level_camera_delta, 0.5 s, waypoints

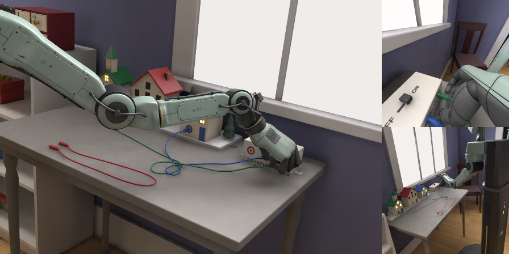R 319 532 1233, 21 87 44, 82 9 -56, 8, tips 23 36 129, 24 75 131, 8 52 88, -13 48 79. Base. Camera 1347, 3 33 94, 100 -9 0

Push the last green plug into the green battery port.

R500500500500500500492t499502500i501490500m500500500r500500501 B500500500
